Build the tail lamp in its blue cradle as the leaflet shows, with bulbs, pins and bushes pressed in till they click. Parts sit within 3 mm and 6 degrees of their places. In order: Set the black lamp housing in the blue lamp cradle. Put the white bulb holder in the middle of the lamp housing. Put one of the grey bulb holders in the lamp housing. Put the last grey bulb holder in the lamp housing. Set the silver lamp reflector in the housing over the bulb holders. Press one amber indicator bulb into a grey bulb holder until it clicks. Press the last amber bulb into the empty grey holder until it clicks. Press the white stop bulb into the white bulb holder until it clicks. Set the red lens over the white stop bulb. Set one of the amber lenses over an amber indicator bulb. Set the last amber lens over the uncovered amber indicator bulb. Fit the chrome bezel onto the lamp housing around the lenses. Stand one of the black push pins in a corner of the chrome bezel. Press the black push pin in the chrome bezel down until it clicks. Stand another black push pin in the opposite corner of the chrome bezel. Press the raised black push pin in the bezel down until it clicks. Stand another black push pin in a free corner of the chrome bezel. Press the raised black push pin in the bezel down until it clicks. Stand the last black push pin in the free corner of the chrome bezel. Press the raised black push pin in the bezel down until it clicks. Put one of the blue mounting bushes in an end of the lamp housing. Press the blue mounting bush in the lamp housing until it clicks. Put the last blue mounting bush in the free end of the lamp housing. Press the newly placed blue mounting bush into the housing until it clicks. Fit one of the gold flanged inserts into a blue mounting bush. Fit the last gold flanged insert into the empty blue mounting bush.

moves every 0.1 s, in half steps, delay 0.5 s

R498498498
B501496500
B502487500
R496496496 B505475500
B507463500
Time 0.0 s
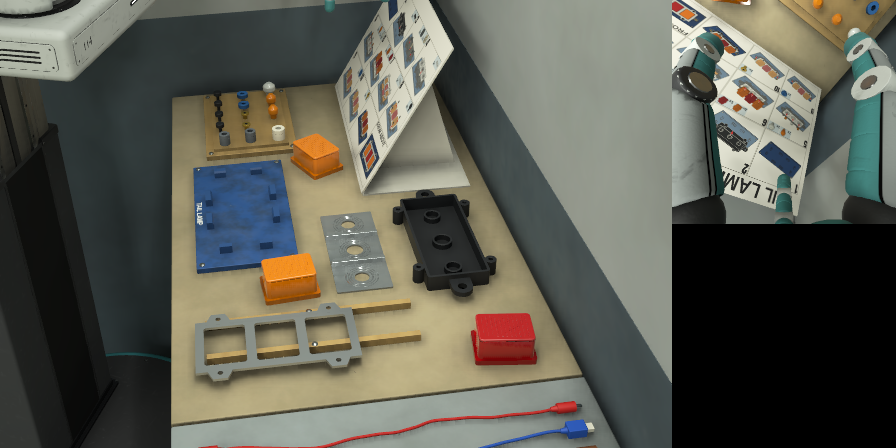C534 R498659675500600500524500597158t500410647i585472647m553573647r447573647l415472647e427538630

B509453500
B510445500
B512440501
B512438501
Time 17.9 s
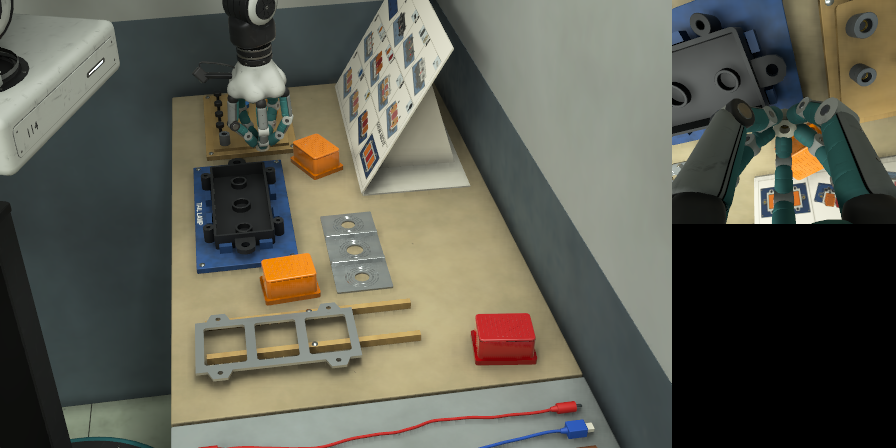C534 R461707619500600500588500547018t500484646i517495645m510514646r490514646l484495646e427554585

R491524473
R497512490498500500500
hold
hold
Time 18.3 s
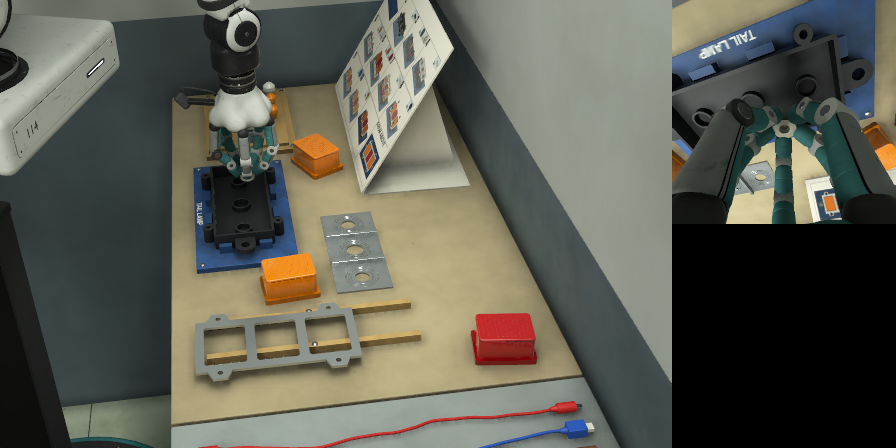C534 R455709594500600500591500542018t500484646i517495646m510514646r490514646l484495646e431549574

hold
R498504500
R498512498
R498514498
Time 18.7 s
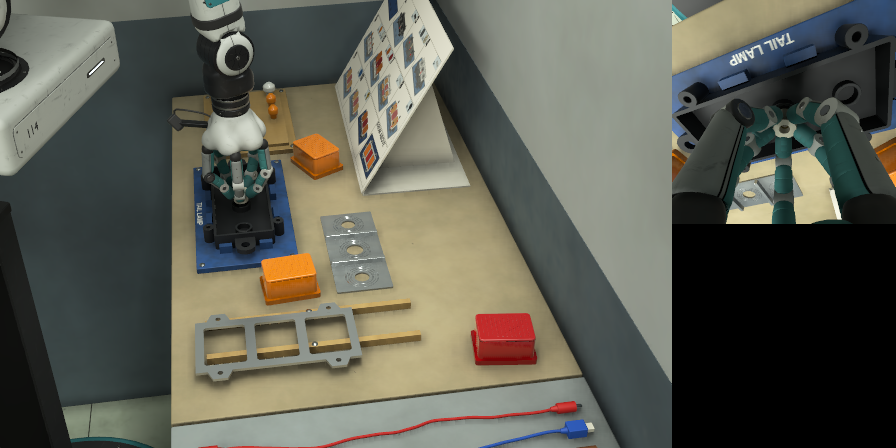C534 R454713589500600500591500541018t500484646i517495646m510514646r490514646l484495646e434551574

R496512498
R496508498
hold
hold
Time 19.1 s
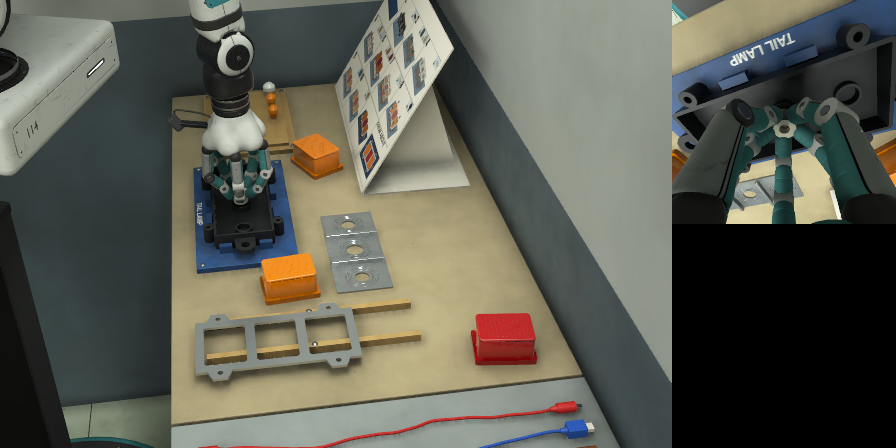C534 R454713589500600500591500541018t500484646i517495646m510514646r490514646l484495646e434552575

Rt500506497i493502496m496493496r506494496l507503496
Rt500502499i497501499m498498499r502498499l503501499
Rt500499500i501500500m500501500r499500500l500499500
Rr499500500l499499500
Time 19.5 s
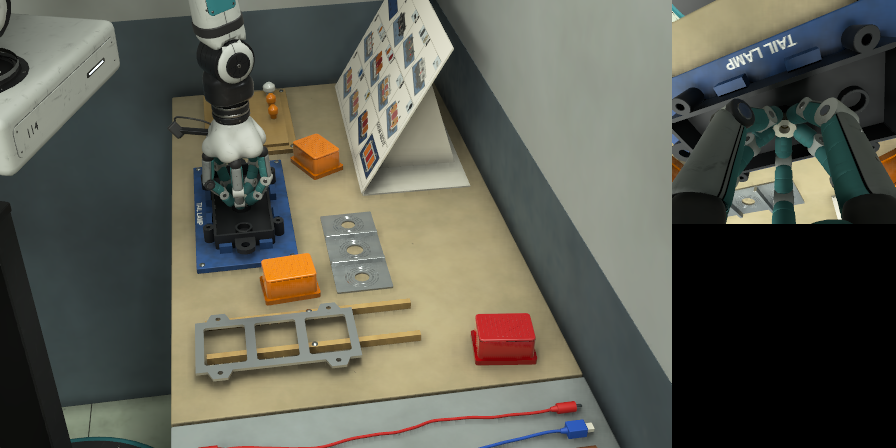C534 R453716589500600500591500541017t500484646i517495646m510514646r490513646l484495646e435554576

Rt500499500i501500500m500501500r499501500
Rm501501500l499500500
Rt500497500i503499500m502502500r498502500l497499500
Rt500494500i505498500m503504500r497504500l495498500
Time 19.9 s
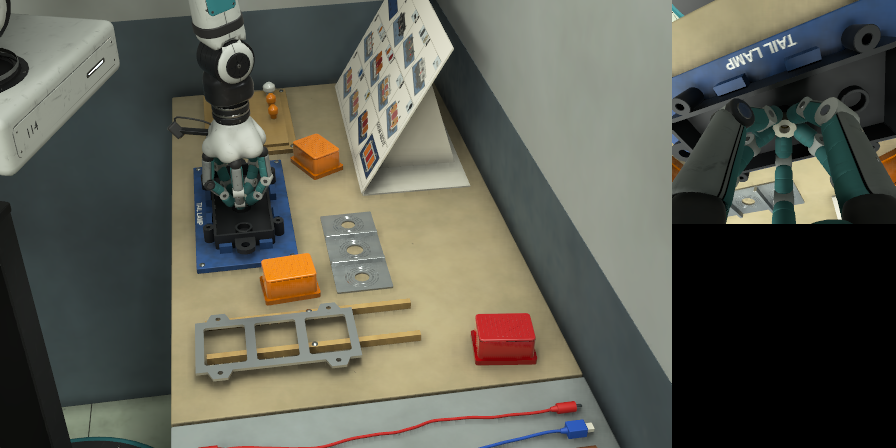C534 R453716589500600500591500541019t500483646i518494646m511515646r489514646l483495646e435554576

Rr498504500
hold
Ri500500501
Rt500499500
hold
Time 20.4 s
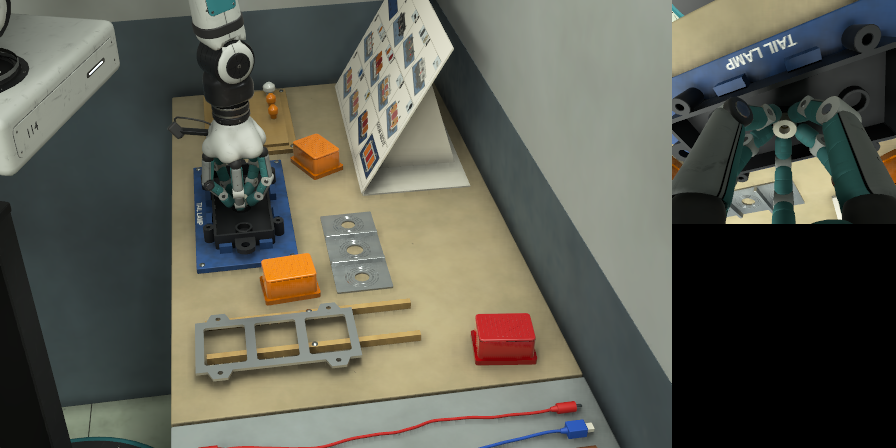C534 R453716589500600500591500541023t500481647i519494646m512517646r488515646l482494646e435554576

hold
R498478500t500501500i498500499r501499500l501501500
R498458504t500504498i494502497m497496498r503495498l505502498
R493452522t500501500i499500500m500500501r500500501l500501500
R487458545i501499501m500500501r499501501l499500501
R484468573
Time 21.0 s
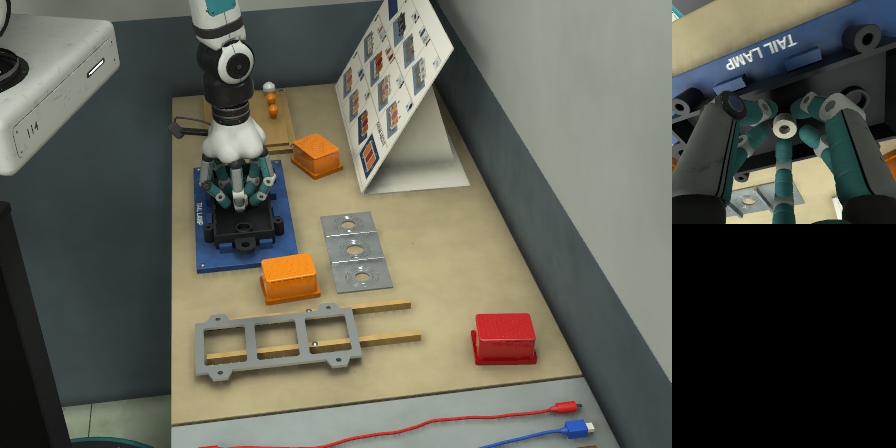C534 R453716589500600500591500541032t500476647i523493647m514520646r486519646l477492646e435554576

R481478595
R476488605i501500500
R476492607
R476494607
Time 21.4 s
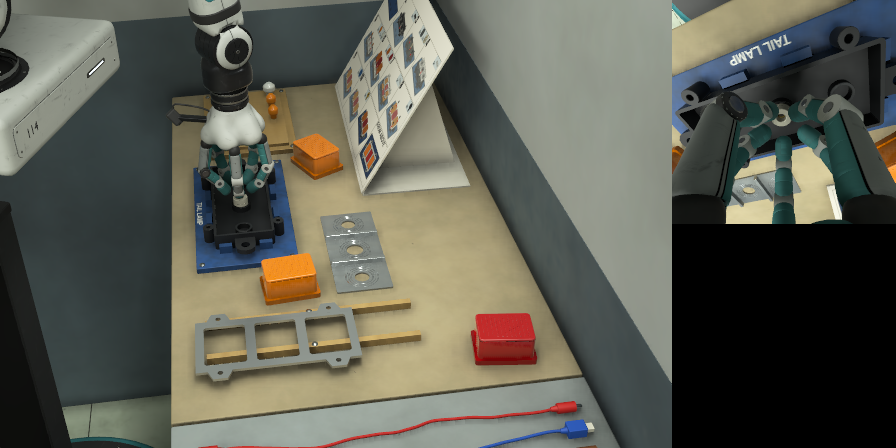C534 R453710591500600500591500541027t500478646i519494645m513518645r487517646l480494645e431549574

R476498605
R478504601
R481512593
R484522565
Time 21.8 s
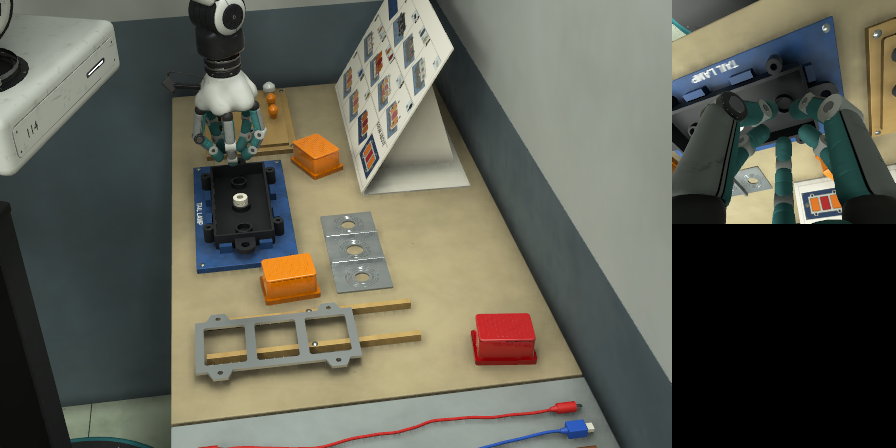C534 R449705610500600499591500541031t500477646i522493647m514519647r486519647l478493647e422547582

R490526533
R497516512
R500504502
hold
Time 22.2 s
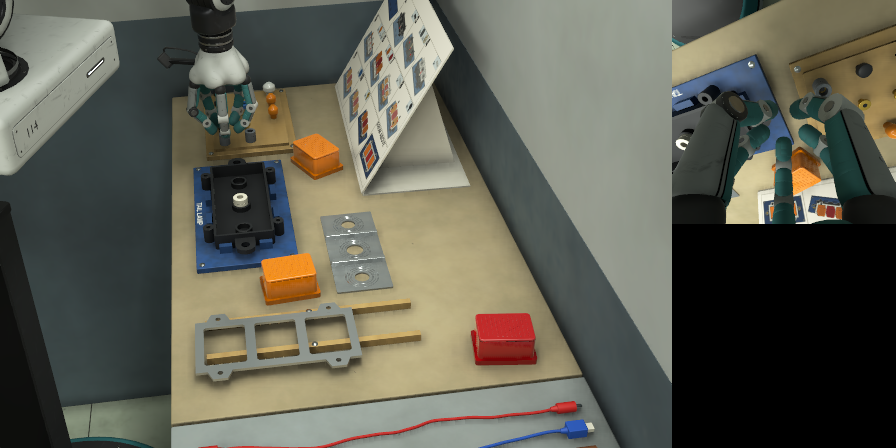C534 R444705633500600499591500541031t500477646i522493647m514519647r486519647l478493647e416552593

hold
hold
hold
hold
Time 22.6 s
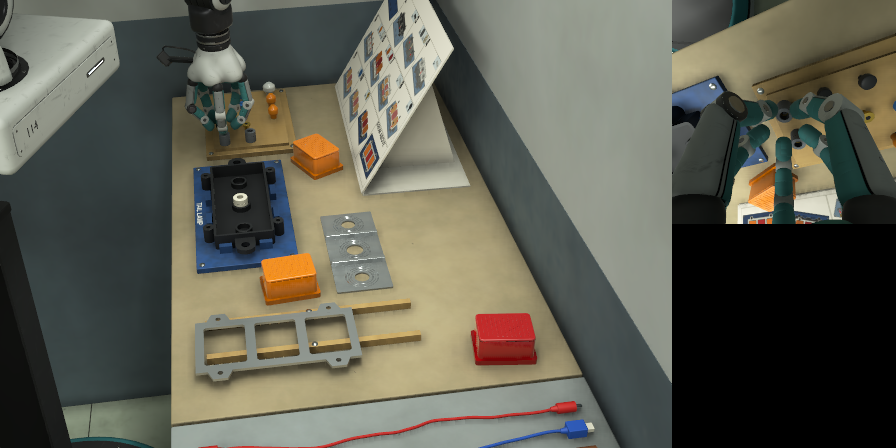C534 R442710643500600500591500541031t500477646i522493647m514519647r486519647l478493647e415559599

R500500496
hold
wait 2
R500510498
R500522500
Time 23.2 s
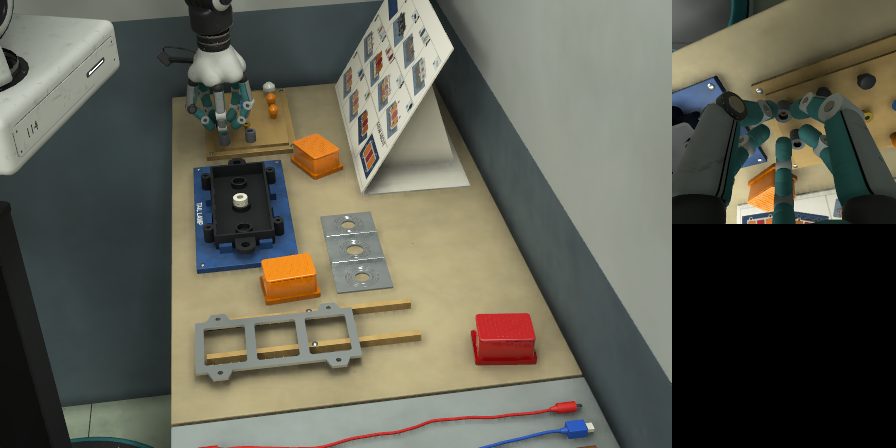C534 R442710643500600500591500541031t500477646i522493647m514519647r486519647l478493647e415559599

R500526500
R500522498
hold
R498502498
hold
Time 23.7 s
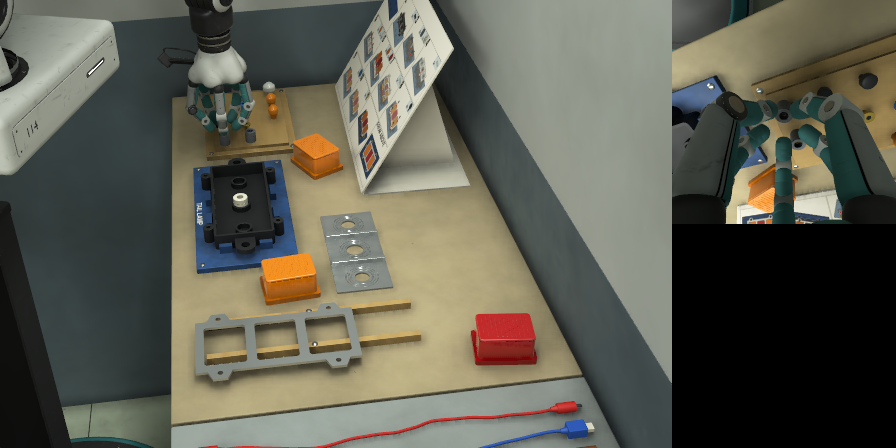C534 R442712643500600500591500541031t500477646i522493647m514519647r486519647l478493647e416561600

hold
Rt500502500i498501500m499498500r502498500l502500500
Rt500505500i495502500m497496500r504496500l505501500
Rm497496500r504495500l506502500
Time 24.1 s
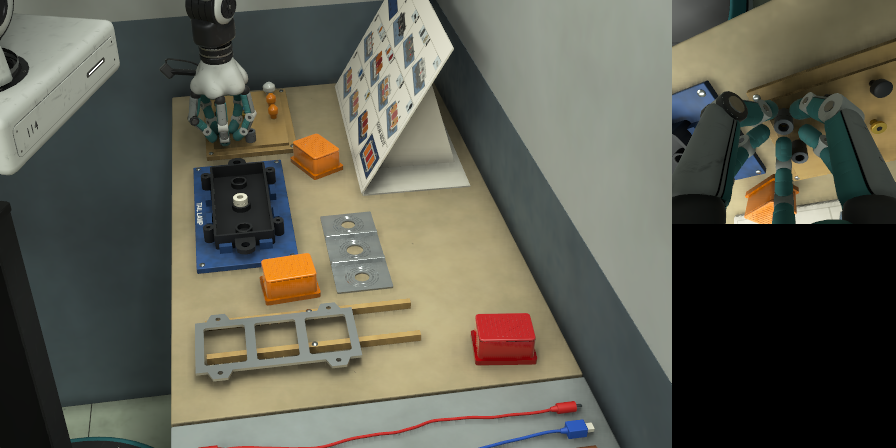C534 R442715643500600500591500541031t500477646i522493647m514519647r486519647l478493647e417563601

Rt500505500i495502500m497495500r504495500l506502500
Rt500501500i499500499m499499499r501498499l502501499
Rt500504498i494502497m496495497r504495497l506502497
Rt500501500i498500500m499498500r501499500l502501500
Rt500501499i498500499m499498499r501498499l502501499
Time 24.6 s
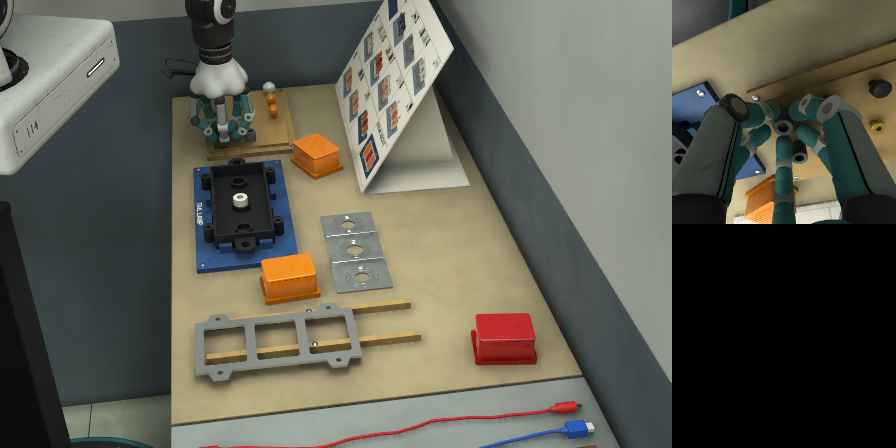C534 R442716643500600500591500541023t500481647i519494647m512517647r489516647l481494647e417563601

Rt500504498i494502497m496495497r504494496l507502496
Rt500508496i490504494m493491494r507490493l511504493
R498496498i489504494m493491494l511504494
R498486496
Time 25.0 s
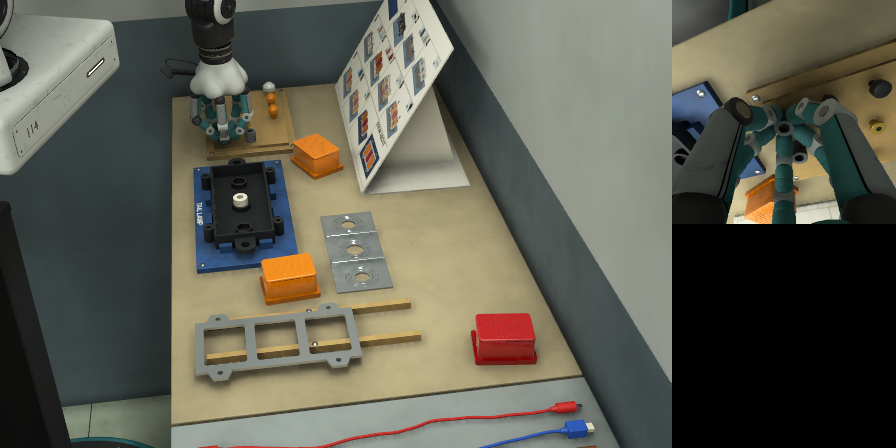C534 R442716643500600500591500541016t500483646i516495646m510514646r491513646l485495646e417563601

R500474494
R505466476
R509466454
R516474431
